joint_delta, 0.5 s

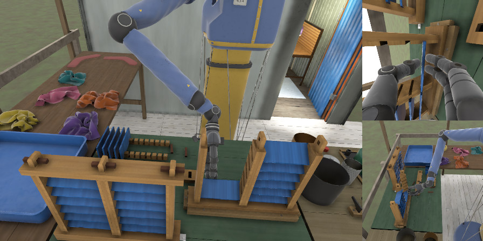R joints 72 41 -120 104 8 -60 -74, 848 -182 918, 82 1 -57, -57 2 -82, 9, tips 0 -15 175, 15 16 178, -15 16 178. Torso joints 927. Base. Camera 1442 -305 1613, -81 -2 -59, -5 100 4

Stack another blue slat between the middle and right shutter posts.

R472592569577420531644504t500497501i500501501m500501500 B500500500
